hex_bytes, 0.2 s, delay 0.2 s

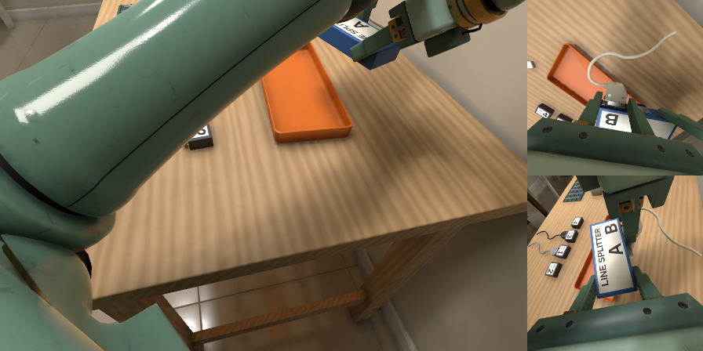R 165 200 421, -44 70 57, 82 5 58, 60. L 145 188 518, -7 100 5, 56 8 -82, 44. Camera 341, 0 76 65, 100 0 0

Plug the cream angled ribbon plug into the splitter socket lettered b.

7FC7AD8437C87F382A8C979777B7337DF80480597C
